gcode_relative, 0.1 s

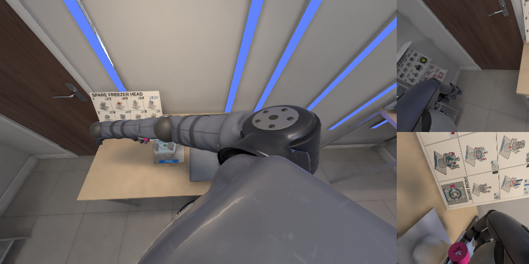R 563 -135 170, -59 -31 -74, 68 -69 -25, 16, tips 15 25 124, 15 67 125, 7 45 64, -10 43 57, -22 42 52. L 415 450 535, 0 0 -100, -100 0 0, 96, tips 15 12 123, 21 -106 124, 4 -106 125, -13 -107 122, -28 -104 102. Base. Head -48 56. Camera 98 -51 800, 37 -41 -83, -74 -67 0

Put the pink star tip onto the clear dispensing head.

T1 G91 G1 X-0.6 Y0.0 Z0.4 A0.1 B0.2 C-0.2 S0.6
